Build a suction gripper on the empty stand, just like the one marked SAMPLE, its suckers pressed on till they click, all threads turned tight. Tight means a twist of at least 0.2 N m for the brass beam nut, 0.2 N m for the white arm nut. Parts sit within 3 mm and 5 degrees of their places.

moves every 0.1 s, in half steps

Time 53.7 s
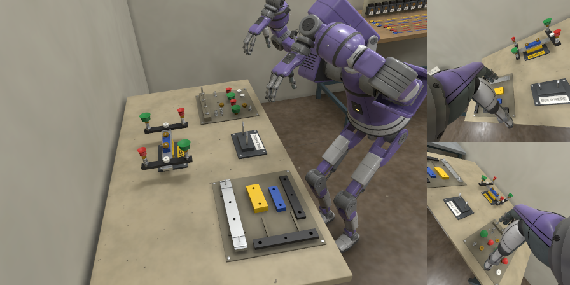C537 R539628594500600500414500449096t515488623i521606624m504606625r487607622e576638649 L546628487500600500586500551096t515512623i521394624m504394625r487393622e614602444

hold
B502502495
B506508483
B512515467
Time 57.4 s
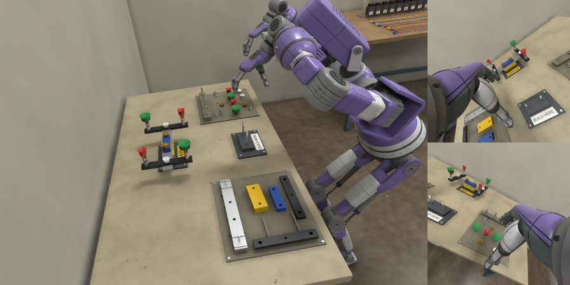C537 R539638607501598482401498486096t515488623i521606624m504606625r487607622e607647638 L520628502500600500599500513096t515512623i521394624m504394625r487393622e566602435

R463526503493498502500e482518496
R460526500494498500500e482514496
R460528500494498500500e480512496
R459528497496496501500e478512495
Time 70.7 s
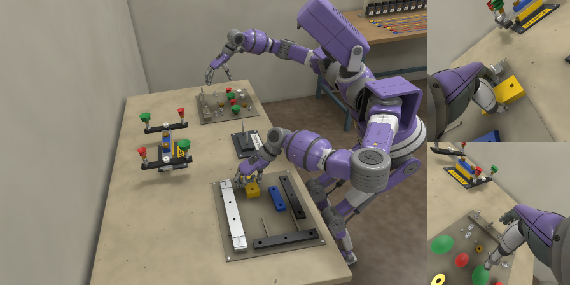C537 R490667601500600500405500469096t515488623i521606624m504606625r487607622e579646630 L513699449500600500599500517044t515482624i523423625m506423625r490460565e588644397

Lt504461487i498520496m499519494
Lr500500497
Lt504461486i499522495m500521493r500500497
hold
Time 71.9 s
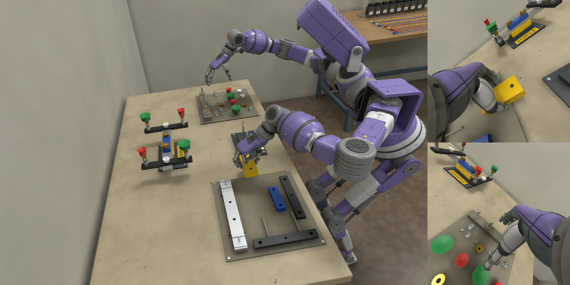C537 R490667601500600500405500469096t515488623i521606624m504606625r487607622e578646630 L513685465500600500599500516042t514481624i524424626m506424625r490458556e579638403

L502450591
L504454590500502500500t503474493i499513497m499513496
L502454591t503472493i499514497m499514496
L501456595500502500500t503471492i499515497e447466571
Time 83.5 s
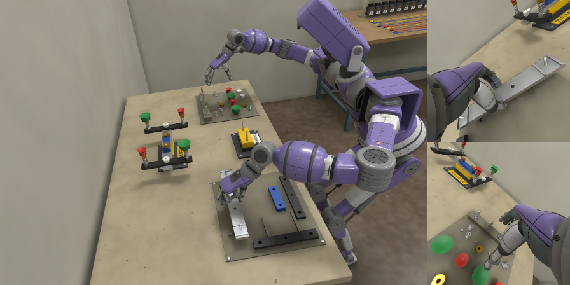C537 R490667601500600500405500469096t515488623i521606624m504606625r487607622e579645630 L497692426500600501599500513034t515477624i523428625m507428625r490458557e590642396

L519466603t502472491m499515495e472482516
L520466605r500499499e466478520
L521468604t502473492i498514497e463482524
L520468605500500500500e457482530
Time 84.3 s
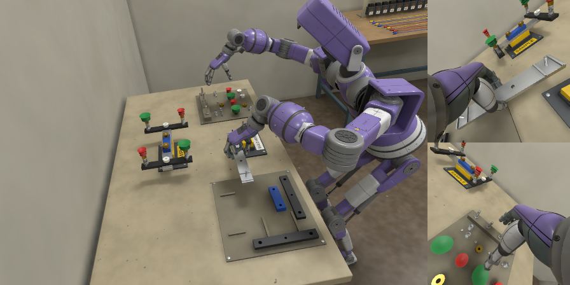C537 R490667601500600500405500469096t515488623i521606624m504606625r487607622e579645631 L506679471499600500599501513034t515478624i523428625m507428625r490457556e573634408

L522470608t502472491
Re500502500 L520472605e449474567
L520478605e450474574
L522484606e452478581
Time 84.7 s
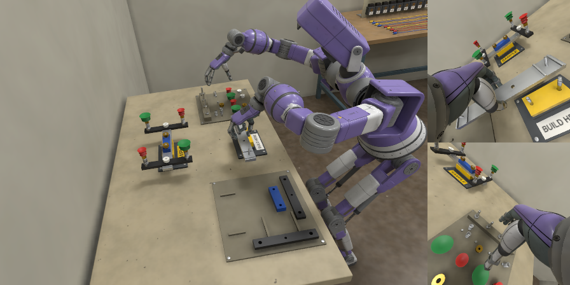C537 R490668601500600500405500469096t515488623i521606624m504606625r487607622e579646630 L510674494500600500599500513034t515477624i523428625m507428625r490457556e561629423

L521490604e458484585
Re500498500 L520496599
L516506575
L509510549
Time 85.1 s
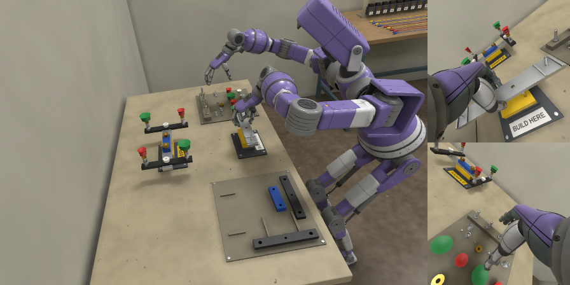C537 R490667601500600500405500469096t515488623i521606624m504606625r487607622e579645630 L514675513500600500599500513034t515477624i523428625m507428625r490457556e554626440

L504512520
L500500506
hold
hold
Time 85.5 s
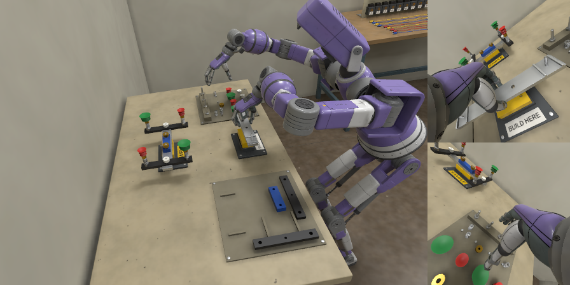C537 R490668601500600500405500469096t515488623i521606624m504606625r487607622e579645630 L514676515500600500599500513034t515477624i523428625m507428625r490457556e553627443

hold
L501500498500498500500
L501504498
L500506500
L500508500
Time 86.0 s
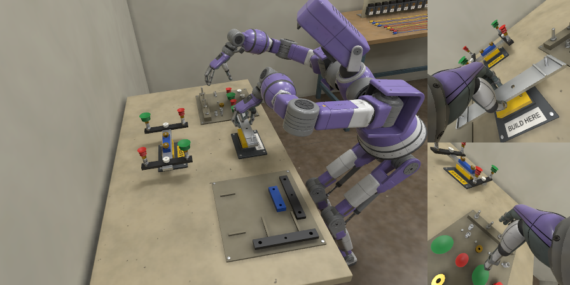C537 R490668601500600500405500469096t515488623i521606624m504606625r487607622e579645630 L514677515500600500599500514034t515477624i523428625m507428625r490457556e553628443

L502508501
L502508501
L500508500
L500510500
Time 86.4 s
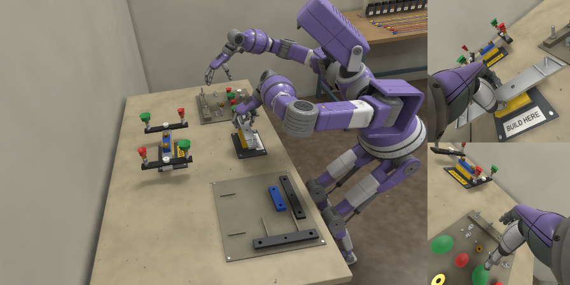C537 R490668601500600500405500469096t515488623i521606624m504606625r487607622e579645630 L514679515500600500599500514034t515477624i523428625m507428625r490457556e552629443

L500510500
L500508500
L500508500
L500508500
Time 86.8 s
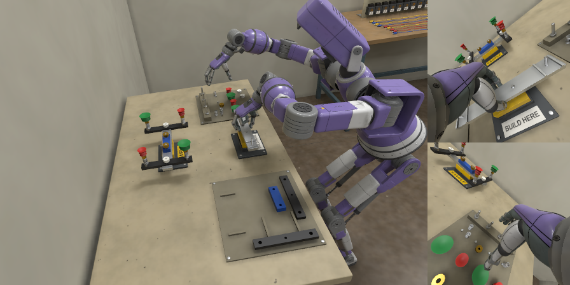C537 R490668601500600500405500469096t515488623i521606624m504606625r487607622e579645630 L514682515500600500599500514034t515477624i523428625m507428625r490457556e552631443

L500510500
L500510500
L502508501
L502508501
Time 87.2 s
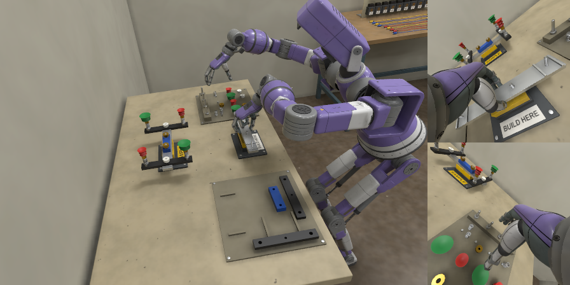C537 R490668601500600500405500469096t515488623i521606624m504606625r487607622e579645630 L514684515500600500599500514034t515477624i523428625m507428625r490457556e552632443

L500508500
L500508500
L500508500
L500510500
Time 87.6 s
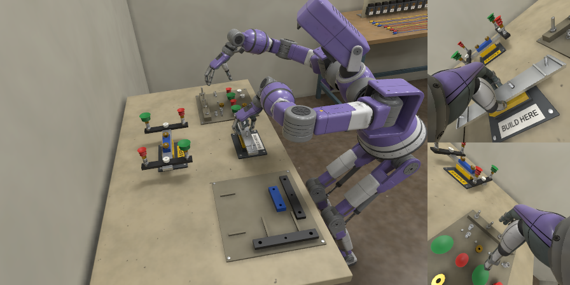C537 R490668601500600500405500469096t515488623i521606624m504606625r487607622e579645630 L514687515500600500599500514034t515477624i523428625m507428625r490457556e552634443

L501510498
L501508498
L500506500
hold
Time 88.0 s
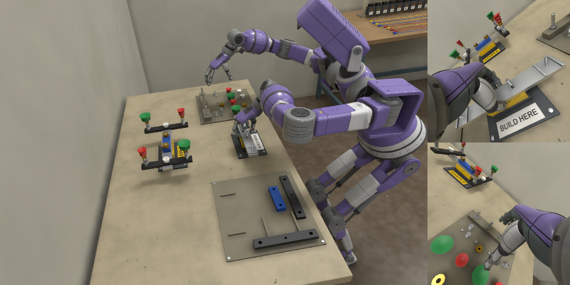C537 R490668601500600500405500469096t515488623i521606624m504606625r487607622e579645630 L514689515500600500599500514034t515478624i523428625m507428625r490457556e552635443

L500500500
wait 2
L500502500t501486497i499507498m499507498
Lt499500500i500501500m500501500
Lt500501500i500499500m500499500
Lt500501500i500498500m500498500
Lt500501500i500498500m500497500
Lt500502500i500497500m500497500
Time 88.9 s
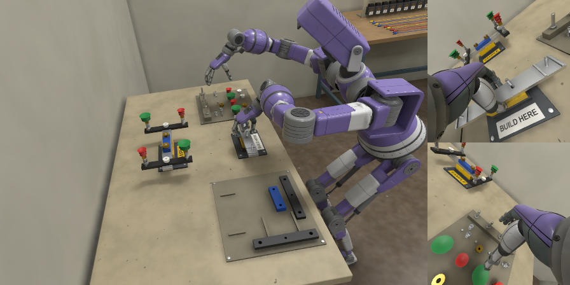C537 R490668601500600500405500469096t515488623i521606624m504606625r487607622e579645630 L514689515500600500599500514039t515480624i523426625m506426625r490457556e552636443

Lt500509500i500492500m500492500r500501504
Lt500507500i500494500m500494500r500501505
Lm500496500r500501505
Lt500501500r500501506
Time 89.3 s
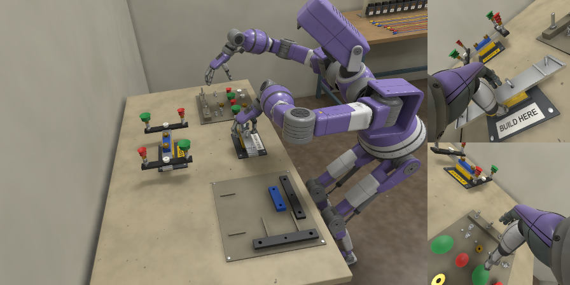C537 R490668601500600500405500469096t515488623i521606624m504606625r487607622e579645630 L514689515500600500599500514053t514487625i523420625m506419625r490458560e552636443

Lr500501505
Lr500501504
hold
hold
Rm500499500
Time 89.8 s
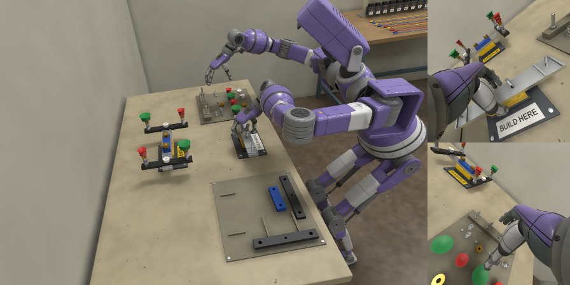C537 R490667601500600500405500469096t515488623i521606624m504606625r487607622e579645630 L514689515500600500599500514053t514487625i523420625m506419625r490460566e552636443

Ri498500500m500485500r500492501
Ri496500500m500453485r500462496
Ri495500500m501444465r502437471
Ri496500500m502456453r502445450
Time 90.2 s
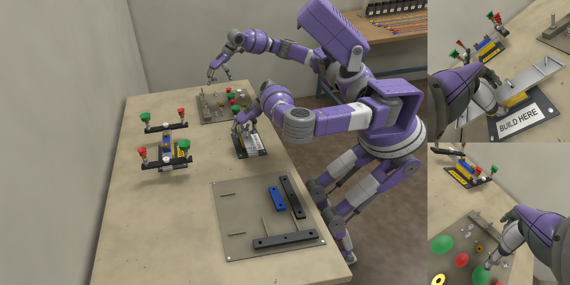C537 R490667601500600500405500469077t515488623i517605624m505554602r488555608e579645630 L514689515500600500599500514053t514487625i523420625m506419625r490460566e552636443

Rm502481463r503470453
Rr501494471
Rr500500490
Rr500501495
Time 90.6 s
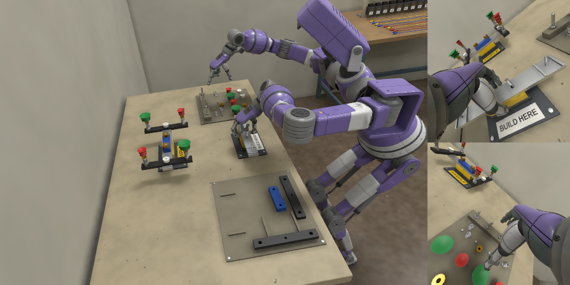C537 R490667601500600500405500469072t515488623i515605624m506544575r490540568e579645630 L514689515500600500599500514053t514487625i523420625m506419625r490460566e552636443

R500512500t500505501i500490501m500500499 L500490500
R500532500t500511502i500484502 L500470500
R500556500t500511501i500484501 L505452485m500501500
R500578500t500513500i500487500 L511442459t501489499i500505500m500505499r500500499
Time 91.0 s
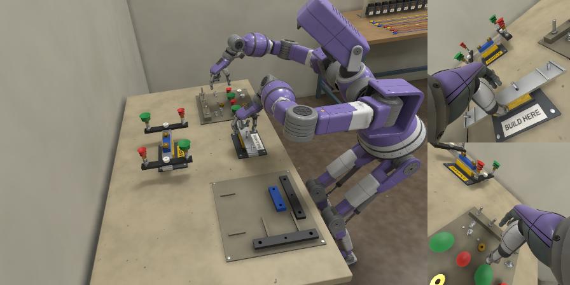C537 R490676601500600500405500469053t515498625i515589626m506544574r490540566e580647631 L515682512499600500599500514053t515487625i523420625m506420625r490460566e552633442

R500586500t500510500i500489500 L516446432t501498500i500502500m500502500r500500501e529470436
R500580500t500511500i500488500 L522460414t501493499i500504499m500504499r500500501e541474421
R500568500t500512500i500488500 L525480403t501481496i499511498m500511498r500500498e551488409
R500552500t500511500i500495500 L524496401t500501500i500501500m500501500r499500500
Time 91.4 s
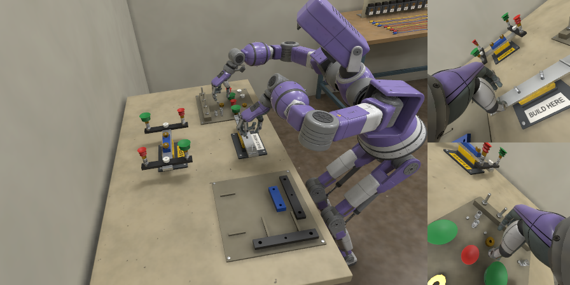C537 R490692601500600500405500469032t515512625i515575625m506544574r490540566e583650632 L520675493499600501599501514030t516473623i523428624m506428624r490460565e561628425

R500532500502502501500t500510500i500495500 L524508401t499505501r500500501
Rt500501500i500496500 L526518401r500500502
R500502500t501512498i502482496m500500498r500500498 L527522399
Rt500502500i500499500m500499500r501500500 L523526402e582516428
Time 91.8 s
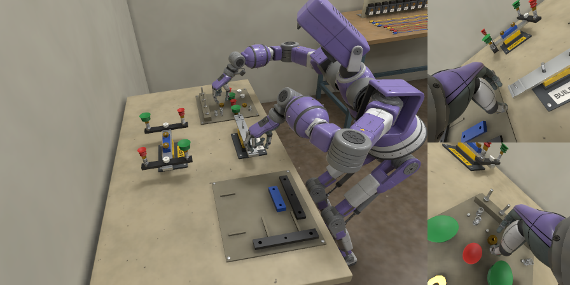C537 R490695601500600500405500470018t516521624i517564624m506544573r490540565e583650632 L525679472499600501599501514044t515482625i523424625m506424625r490460566e576633406

Rt500507499i500496499m500499500r500500499 L523530404
Rt499499501i498509502m500500501r500500501 L525530405
L525530403
L525532405
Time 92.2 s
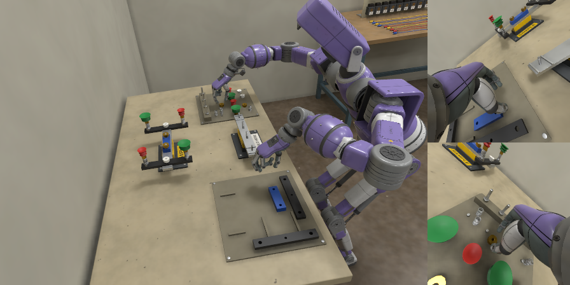C537 R490695601500600500405500470020t515522625i515571626m506543574r490540566e583650632 L530685451499600501599500514044t515483625i523424625m506424625r490460566e596638393

Rt500499500 L523532404
L522530406
L519530422
L514530450
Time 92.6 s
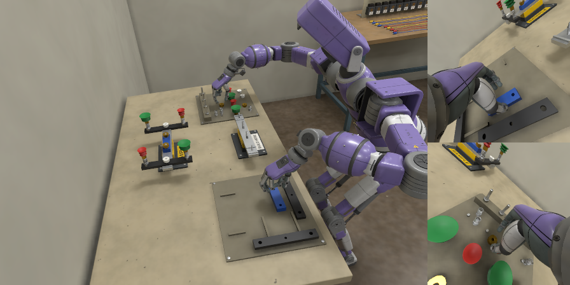C537 R490695601500600500405500470021t515522624i515571626m506543574r490540566e583650632 L534692433499600500599500514044t515483625i523424625m506424625r490460566e616642387

L506524475
L501512490
hold
hold
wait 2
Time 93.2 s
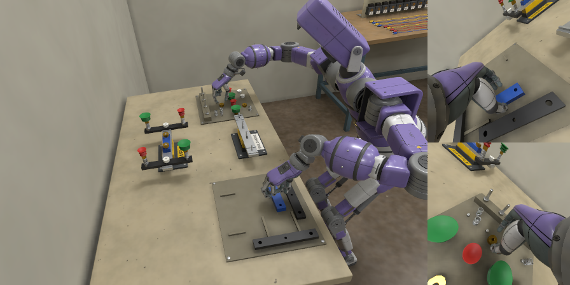C537 R490695601500600500405500470021t515522624i515571626m506543574r490540566e583650632 L535694430500600500599500514044t515483625i523424625m506424625r490460566e620642387

L496514499
L492528498501500498500
L494530498
L498524499t500497500i500503500m500502500
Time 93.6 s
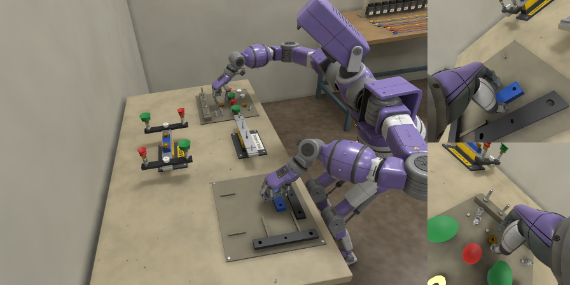C537 R490695601500600500405500470021t515522624i515571626m506543574r490540566e583650632 L534699430501600500599499514044t515483625i523424625m506424625r490460566e618643387

L504514501t501494499i500502500m500501500r500500499
L506504502t501487498i500505499m500505499r500500497
Lt500498500i500501500m500501500r500500499
Lt500493499i500504499m500504499r500500499
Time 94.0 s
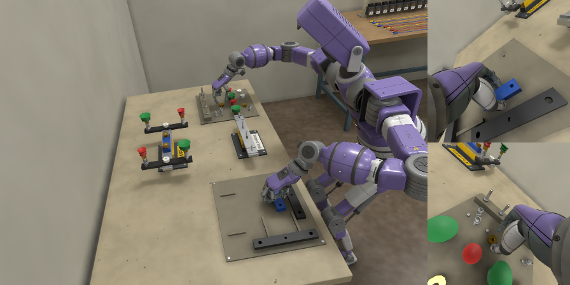C537 R490695601500600500405500470021t515522624i515571626m506543574r490540566e583650632 L535701430500600501599500514032t516474624i523428625m506427624r490460564e619644387

Lt499505501i500501501m500501501r500500502
Li500506501m500507501
Lt500497500i500501500m500501500r500500501
Lt502479494i499508497m500508497r500500498
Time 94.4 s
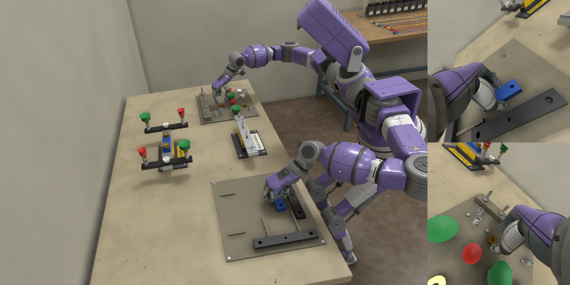C537 R490695601500600500405500470021t515522624i515571626m506543574r490540566e583650632 L535701430500600501599499514030t515476624i523431625m506431625r490460566e619644387

Lt504464487i498514495m499512494r500500497
Lt504464484i498518494m499516493r500500497
Lt504465485i498520494m499518493r500500497
Li498521494m499519493r500500497
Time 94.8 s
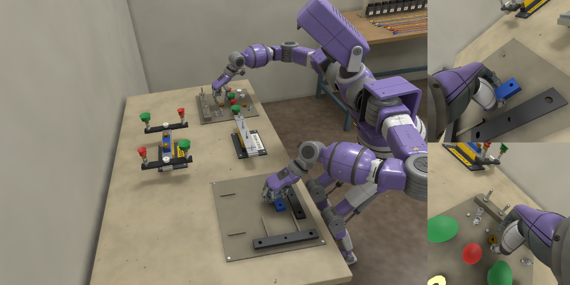C537 R490695601500600500405500470021t515522624i515571626m506543574r490540566e583650632 L535701430500600501599499514026t515471623i523430625m506431624r490460562e619644387

Lr500500497
Lr500500497
hold
L500496500t503464484r500499497
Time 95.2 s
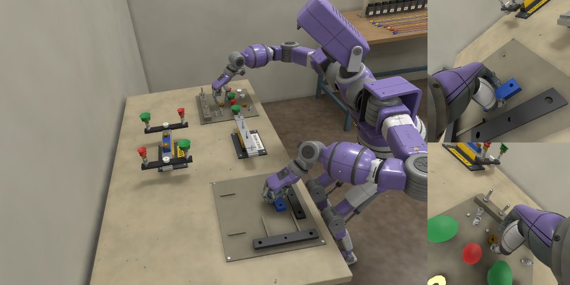C537 R490695601500600500405500470021t515522624i515571626m506543574r490540566e583650632 L535701430500600501599499514026t515472624i523431625m505432625r490460559e619644387

L500476506
L496452520
L487444553r500499499e452480505
L479444584
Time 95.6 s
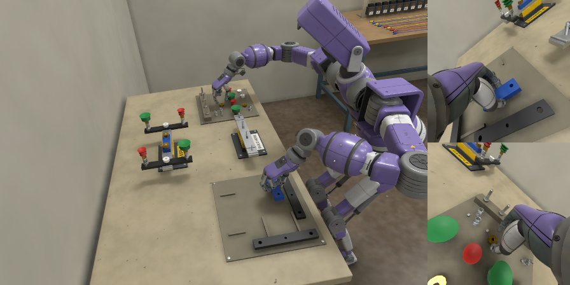C537 R490695601500600500405500470021t515522624i515571626m506543574r490540566e583650632 L533691438500600501599500514026t515472624i523431625m505432625r490458557e614642388

L475448595
L474450599i499519494m500517493r500499499
L475450595e398468542
L476450599e401462552
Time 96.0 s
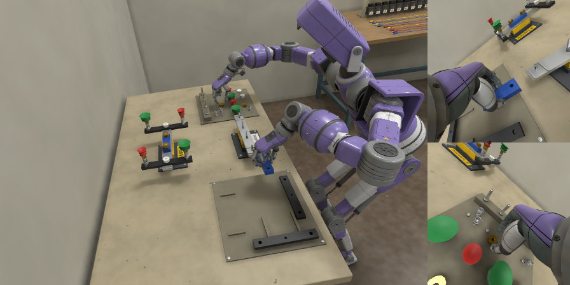C537 R490695601500600501405500470021t515522624i515571626m506543574r490540566e583650632 L528680459501600500599499514026t515472624i524431625m506431625r490457556e592636395

L475456601e402468563
L474464605t503465485e405468572
L473478607500502500500e410474582
L473486607e418478589
